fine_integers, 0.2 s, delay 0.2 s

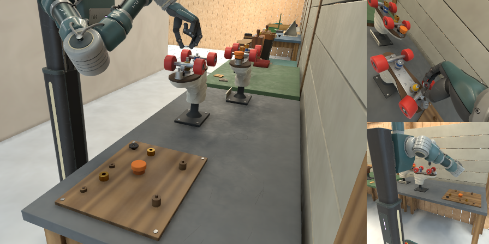R 478 -9 1069, 5 3 -100, 91 41 6, 16, tips 15 30 124, 23 60 125, 6 62 125, -10 43 56, -22 42 51. Base. Camera 814 -921 1199, -32 86 -40, 93 36 5
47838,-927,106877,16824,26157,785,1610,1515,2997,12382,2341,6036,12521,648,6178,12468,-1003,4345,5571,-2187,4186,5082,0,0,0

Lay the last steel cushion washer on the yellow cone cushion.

47897,-412,105848,16826,26156,850,106,1594,3795,12181,2278,5649,12386,587,5735,12312,-1035,4287,5572,-2112,4103,5165,-8,-13,-1
